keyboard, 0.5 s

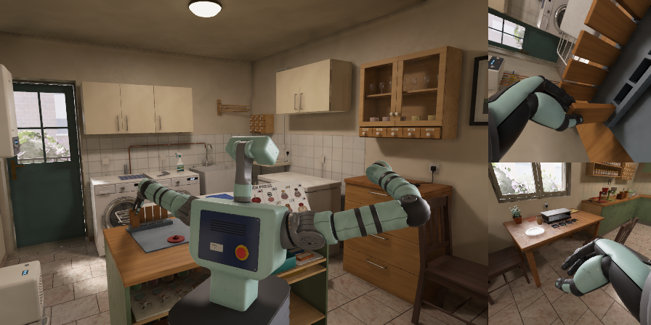R 660 302 1169, 34 73 59, 87 0 -49, 16, tips 13 25 104, 18 54 106, 3 54 105. L -636 492 1653, -30 93 -21, 56 0 -83, 8, tips 13 -28 105, 18 -48 106, 3 -49 105. Base. Camera 1474, 0 12 99, 100 1 0

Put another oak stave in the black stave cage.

R> a5 w1 x1 L> d2 r45 s4 x8 thumb 0 -3 -1 index 0 2 -1 middle 0 1 -1
